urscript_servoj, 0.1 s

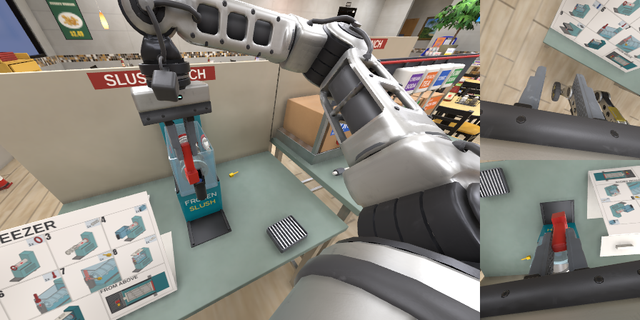R joints 117 40 -91 105 -63 100 -105, 382 -139 397, -5 1 -100, 12 99 1, 17. L joints 106 104 -75 128 -77 96 27, 303 394 366, 33 -10 -94, 0 -99 10, 38. Torso joints 447. Base. Head -39 37. Camera 107 -55 575, 62 -50 -60, -63 -78 0
servoj([2.0366, 0.6902, -1.5928, 1.8358, -1.1005, 1.7425, -1.8320]) # right
rq_move(215) # right
servoj([1.8534, 1.8126, -1.3167, 2.2362, -1.3485, 1.6773, 0.4792]) # left
rq_move(167) # left
set_torso([0.447])
set_base([0.000, 0.000, 0.0000])
set_head([-0.6820, 0.6446])

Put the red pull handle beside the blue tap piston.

servoj([2.0038, 0.7074, -1.6653, 1.7091, -1.1673, 1.7217, -1.8858]) # right
rq_move(254) # right
servoj([1.8534, 1.8134, -1.3168, 2.2355, -1.3483, 1.6774, 0.4778]) # left
set_base([0.000, 0.000, 0.0001])
